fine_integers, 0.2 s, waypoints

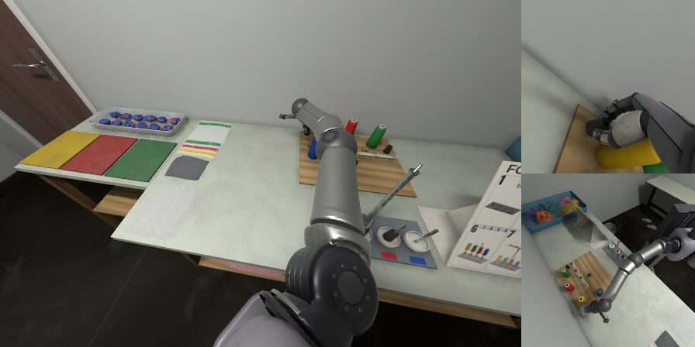R 443 -716 53, -10 -19 -98, 24 -96 16, 17, tips 13 24 105, 20 53 106, 6 54 105, -8 36 47. Base. Head -45 49. Camera 106 -59 536, 46 -47 -75, -71 -70 0
44328,-71577,5317,29383,3506,-1762,1693,1281,2394,10470,1991,5311,10583,560,5382,10488,-820,3563,4676,0,0,0,-7913,8495

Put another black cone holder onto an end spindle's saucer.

44338,-71639,7188,29381,3504,-1771,233,1425,3527,10160,1943,4622,10396,536,4939,10367,-816,3519,4710,0,1,0,-7904,8490
